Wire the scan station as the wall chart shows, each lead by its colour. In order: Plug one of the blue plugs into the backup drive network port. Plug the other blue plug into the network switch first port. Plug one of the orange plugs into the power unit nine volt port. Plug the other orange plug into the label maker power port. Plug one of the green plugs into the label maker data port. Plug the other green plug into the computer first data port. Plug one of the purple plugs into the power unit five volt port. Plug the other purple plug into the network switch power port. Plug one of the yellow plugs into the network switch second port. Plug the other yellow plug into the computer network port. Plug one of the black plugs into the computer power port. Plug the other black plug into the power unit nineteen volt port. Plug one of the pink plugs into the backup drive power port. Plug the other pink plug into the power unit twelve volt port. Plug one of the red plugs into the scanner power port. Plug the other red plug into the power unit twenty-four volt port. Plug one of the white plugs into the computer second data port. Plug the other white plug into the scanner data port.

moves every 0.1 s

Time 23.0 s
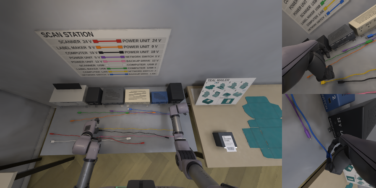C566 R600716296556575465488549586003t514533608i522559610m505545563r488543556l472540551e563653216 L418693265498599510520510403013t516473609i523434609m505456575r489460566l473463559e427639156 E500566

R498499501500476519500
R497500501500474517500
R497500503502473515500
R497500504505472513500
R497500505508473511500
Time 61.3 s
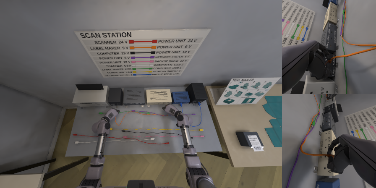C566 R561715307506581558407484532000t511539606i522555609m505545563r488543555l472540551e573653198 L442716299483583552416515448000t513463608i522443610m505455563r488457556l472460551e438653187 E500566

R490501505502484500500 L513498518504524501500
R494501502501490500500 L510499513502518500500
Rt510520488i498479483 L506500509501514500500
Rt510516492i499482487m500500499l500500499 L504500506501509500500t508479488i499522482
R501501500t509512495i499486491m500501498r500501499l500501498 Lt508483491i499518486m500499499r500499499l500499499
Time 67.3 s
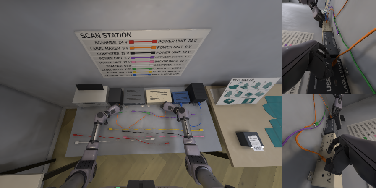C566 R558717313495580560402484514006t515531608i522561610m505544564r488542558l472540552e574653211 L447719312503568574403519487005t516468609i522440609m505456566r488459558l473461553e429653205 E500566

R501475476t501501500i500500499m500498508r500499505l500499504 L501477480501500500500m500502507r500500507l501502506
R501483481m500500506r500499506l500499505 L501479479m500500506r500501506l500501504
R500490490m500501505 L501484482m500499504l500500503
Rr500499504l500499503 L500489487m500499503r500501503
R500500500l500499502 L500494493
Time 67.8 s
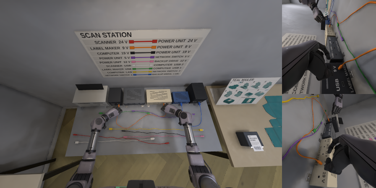C566 R558711306495580560402484514005t516532608i522561610m505544573r489540565l473538558e576653200 L447711304503567574403519487005t516468609i522440609m505457573r489460565l473462559e428652192 E500566

Rm500500501
hold
hold
L500500500
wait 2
R505498496498504500500t500496500i500504500 L497501497497497502500t500503500i500496501
R511496492496509501500t500495500i501505500 L494501495493493503500t500506500i501494501
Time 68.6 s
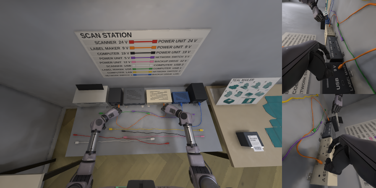C566 R558711306496580559403484516006t516531608i522562610m505543574r489540566l473538559e576652199 L447711303501568573403518485006t516468609i522439609m505457574r489460566l473462559e428652190 E500566

R517494486494515501500 L491501492490488504500
R520492484493519501500 L488501490488484505500i500497500
R522490481491523502500 L485501489486480505500
R523489478490526503500 L483501489485477505500
R522489478491526504500 L483501489486475504500
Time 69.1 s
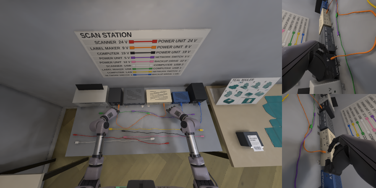C566 R571706295513589543417485554012t516527608i523566610m505544574r489540566l473538559e578651186 L438712296474583550413502452014t516474609i523433610m505457574r489460566l473462559e438653185 E500566

R521489478492526505500 L482501490487474504500
R520489477492527506500 L481502491488473504500
R518489477492527507500 L480502493490472504500
R515489476493528508500 L479502495493471504500
R514489476494527508500 L479502497495471505500
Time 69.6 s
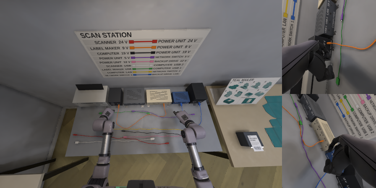C566 R580701283517596523454487588012t516527608i523566610m505544574r489540566l473538559e579647173 L427713291453587517446487417014t516474609i523433610m505457574r489460566l473462559e448653186 E500566

R512489475494527509500 L478503499498472507500
R511490476495526509500 L477502502500472507500
R509490476497527509500 L476502503504472507500
R506490477498526509500 L474502506507473508500
R504491480498523509500 L474503508512476508500
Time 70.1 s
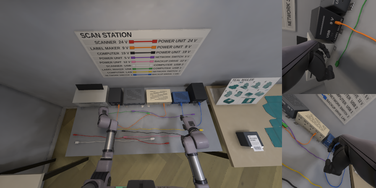C566 R584695270508599511500489599012t516527608i523566610m505544574r489540566l473538559e578642161 L414714292441581495493489401014t516474609i523433610m505457574r489460566l473462559e450654192 E500566

R503493483499519508500 L475503511516479508500
R501495487500514505500 L478506510516483508500
R500497490500510504500 L482510509514487508500
R500498496500505502500 L488513507510492506500
L493516504507495503500
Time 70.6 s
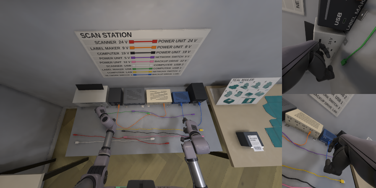C566 R585693265502600510519490598012t516527608i523566610m505544574r489540566l473538559e576639156 L404717296433574498516512402014t516474609i523433610m505457574r489460566l473462559e444655198 E500566

L497511502
L498504500
R500500500 L500500500500500500500
hold
hold
hold
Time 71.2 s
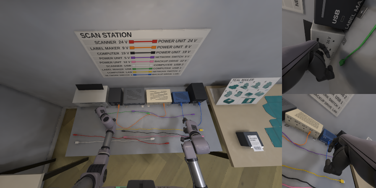C566 R585693265502600510519490598012t516527608i523566610m505544574r489540566l473538559e576639156 L404720297432573498518515403014t516474609i523433610m505457574r489460566l473462559e443655200 E500566

L498508501
L496516502500501500500
L495522502
L496523502500502500500
L498522501
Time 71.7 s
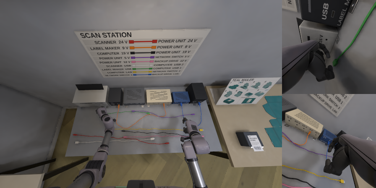C566 R585693265502600510519490598012t516527608i523566610m505544574r489540566l473538559e576639156 L402729298432573500516515402014t516474609i523433610m505457574r489460566l473462559e441655205 E500566

L498518501
L500513501
L500509500
hold
hold
L500502499
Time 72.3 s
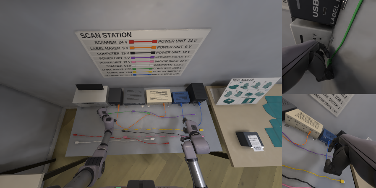C566 R585693265502600510519490598012t516527608i523566610m505544574r489540566l473538559e576639156 L402734298432573500516515402013t515474608i523434609m505457574r489460566l473462559e440654209 E500566

Lt501498500i500502500
Lt501495500i500505500
hold
Li499505500
Li500505500
Lt500499500
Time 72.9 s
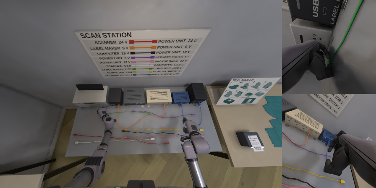C566 R585693265502600510519490598012t516527608i523566610m505544574r489540566l473538559e576639156 L402734298432573500516515402006t516469608i522439609m505457574r489460566l473462559e440654209 E500566

Lt500502500i500500501
Lt501492496i499508496m500500499r500500499l500500499
Lt503482491i499516490m500500497r500500497l500500497
Lt503476487i498521485
Lm500500497r500500497l500500498
